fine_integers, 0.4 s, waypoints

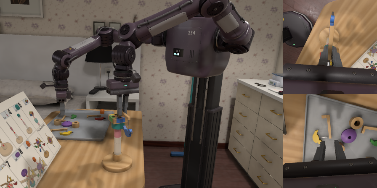R 554 -440 111, 0 0 -100, -44 -90 0, 23. L 532 29 242, 0 -1 -100, 97 -26 0, 9. Base. Camera 1032 650 520, -67 -70 -25, -73 68 4
55421,-44023,11077,-30614,7020,42,2275,53189,2854,24230,24882,19073,-137,875,0,0,0

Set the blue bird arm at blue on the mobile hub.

55407,-44038,11089,-30614,7023,51,2275,53226,2787,23222,24885,19068,-137,10,7,-6,1
